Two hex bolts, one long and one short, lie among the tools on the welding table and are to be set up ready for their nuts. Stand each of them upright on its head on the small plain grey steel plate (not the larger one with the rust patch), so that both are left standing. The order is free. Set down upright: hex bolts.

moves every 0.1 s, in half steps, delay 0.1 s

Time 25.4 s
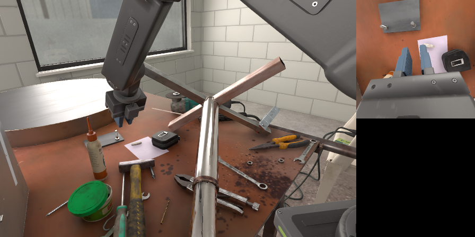C524 R454565393468586541579500561020

R509484483
hold
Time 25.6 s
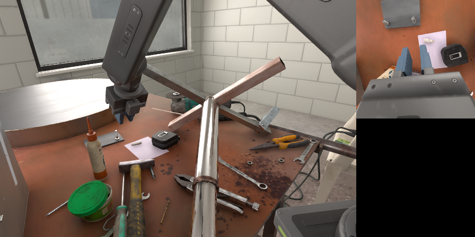C524 R456561390468586540579500561020

hold
R500500500
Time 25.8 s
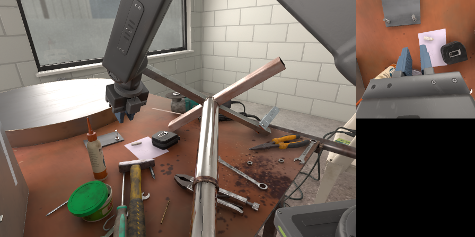C524 R456560389468586540579500561020

hold
hold
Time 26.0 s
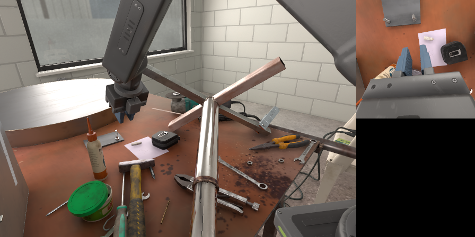C524 R456561389468586540579500561020

hold
hold
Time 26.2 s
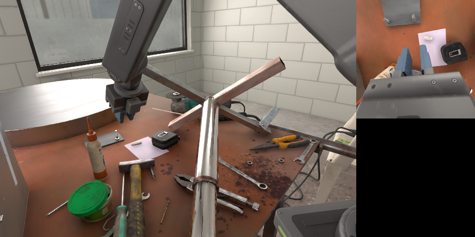C524 R456560389468586540579500561020

hold
hold
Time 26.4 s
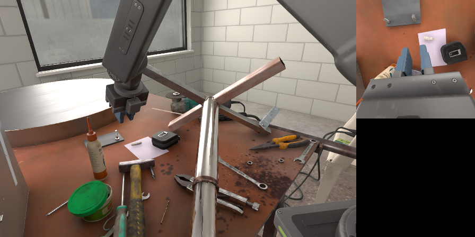C524 R456560389468586540579500561020

done
